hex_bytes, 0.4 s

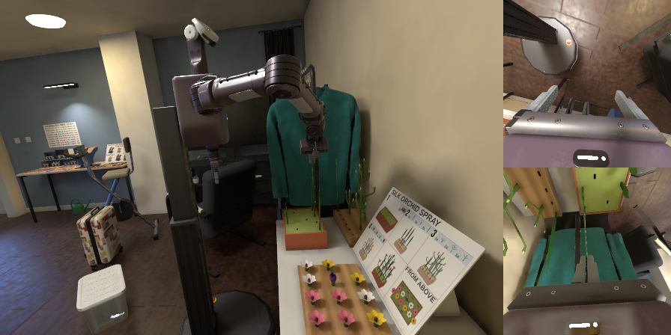R 250 261 1086, 5 79 61, -100 0 8, 1. L -255 404 1447, 0 100 0, -14 0 99, 110. Base. Camera 614, -2 24 97, 99 10 0

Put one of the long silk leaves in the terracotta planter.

8C97F1908800800800FFF800800800800800800000800800800
